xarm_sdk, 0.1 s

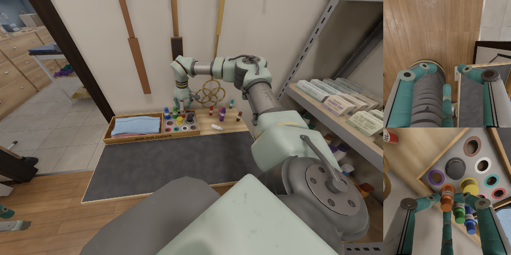R 602 -352 92, 9 -4 -99, 14 99 -3, 31, tips 0 -24 146, 21 12 147, -20 12 147. L 390 301 145, 18 1 -98, 98 1 18, 48, tips 0 32 147, 27 -16 147, -28 -16 147. Base. Head -36 46. Camera 91 -47 545, 56 -41 -72, -58 -81 0
right.set_servo_cartesian([601.5, -352.4, 91.5, -178.2, 5.5, 171.9])
right.set_gripper_position(188)
right.move_thumb(0.0, -23.9, 146.5)
right.move_index(20.8, 11.6, 146.7)
right.move_middle(-20.4, 11.7, 146.6)
left.set_servo_cartesian([389.6, 301.0, 144.7, 169.7, -0.2, 90.6])
left.set_gripper_position(286)
left.move_thumb(0.0, 31.7, 146.6)
left.move_index(27.4, -15.7, 146.9)
left.move_middle(-28.0, -16.4, 147.1)
base.move(0.0, 0.0, 0.0)
head.move(-35.6, 45.8)

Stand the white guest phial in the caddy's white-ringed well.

right.set_servo_cartesian([601.4, -352.5, 94.0, -178.2, 5.5, 171.9])
right.set_gripper_position(195)
right.move_thumb(0.0, -24.5, 146.4)
right.move_index(21.8, 12.0, 146.8)
right.move_middle(-20.3, 11.5, 146.6)
left.set_gripper_position(287)
left.move_thumb(0.0, 31.9, 146.6)
left.move_index(27.4, -15.5, 147.0)
left.move_middle(-27.2, -15.8, 147.0)
base.move(-0.1, -0.1, 0.0)
